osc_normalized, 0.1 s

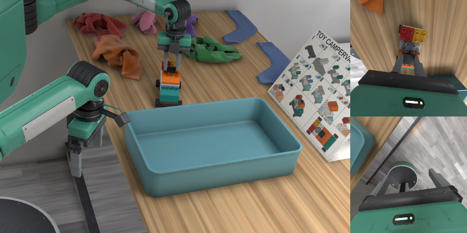R 506 -204 226, 0 0 -100, 0 -100 0, 110. L 527 467 124, 1 -3 -100, 95 30 0, 31. Base. Camera 891 -1080 1025, -17 80 -57, 96 27 10

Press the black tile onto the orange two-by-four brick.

[0.000, 0.000, 0.000, 0.000, 0.000, 0.000, -1.00, -0.001, -0.001, 0.004, 0.000, 0.000, 0.000, 0.62, 0.000, 0.000, 0.000]
